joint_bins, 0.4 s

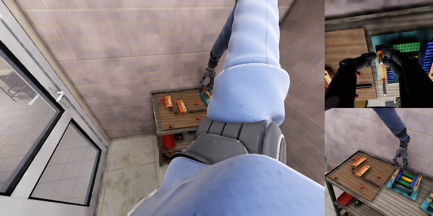R joints -34 125 -44 79 -8 39 -114, 445 -1038 116, 1 -1 -100, -72 -69 0, 13, tips 0 -17 177, 15 18 178, -15 18 177. Torso joints 716. Base. Head -46 44. Camera 111 -70 734, 49 -51 -71, -72 -69 0

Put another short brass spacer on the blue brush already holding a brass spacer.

149 145 115 150 126 128 131 43 128 123 128 128 132 128 128 131 129 128 128 128 128 128 128
